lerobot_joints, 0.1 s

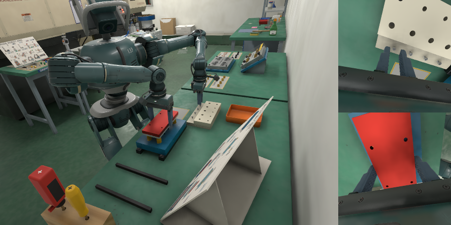R joints 108 14 -109 103 -75 73 -29, 392 -1 106, -1 -1 -100, -92 -38 1, 80. L joints 110 76 -121 128 -94 77 80, 340 311 54, 1 0 -100, 49 -87 0, 21. Torso joints 353. Base. Camera 963 -400 565, -67 53 -52, 65 75 -9
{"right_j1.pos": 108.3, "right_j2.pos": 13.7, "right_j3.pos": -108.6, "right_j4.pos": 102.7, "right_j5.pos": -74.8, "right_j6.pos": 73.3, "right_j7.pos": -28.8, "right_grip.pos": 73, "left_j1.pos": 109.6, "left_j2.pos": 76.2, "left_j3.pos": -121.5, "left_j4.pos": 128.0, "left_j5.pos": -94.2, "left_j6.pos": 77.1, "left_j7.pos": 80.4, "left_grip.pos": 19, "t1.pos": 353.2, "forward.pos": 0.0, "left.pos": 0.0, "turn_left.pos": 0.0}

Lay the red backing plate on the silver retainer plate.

{"right_j1.pos": 108.5, "right_j2.pos": 13.8, "right_j3.pos": -108.6, "right_j4.pos": 102.8, "right_j5.pos": -74.7, "right_j6.pos": 73.4, "right_j7.pos": -28.8, "right_grip.pos": 63, "left_j1.pos": 109.6, "left_j2.pos": 76.3, "left_j3.pos": -121.5, "left_j4.pos": 128.0, "left_j5.pos": -94.2, "left_j6.pos": 77.1, "left_j7.pos": 80.4, "left_grip.pos": 20, "t1.pos": 353.4, "forward.pos": -0.3, "left.pos": 0.1, "turn_left.pos": 0.0}
